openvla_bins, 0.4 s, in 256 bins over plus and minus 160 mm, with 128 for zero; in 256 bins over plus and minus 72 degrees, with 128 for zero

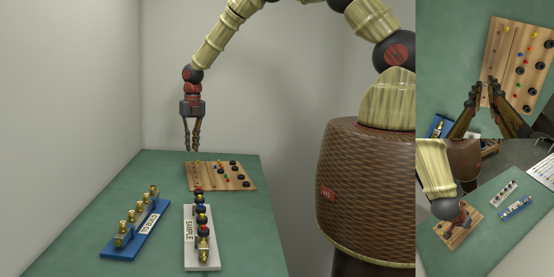R -63 29 1365, -3 97 24, 93 -6 35, 13. Base. Camera 1333, 3 -97 -24

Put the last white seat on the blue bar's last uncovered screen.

101 144 58 129 116 125 19 128 128 128
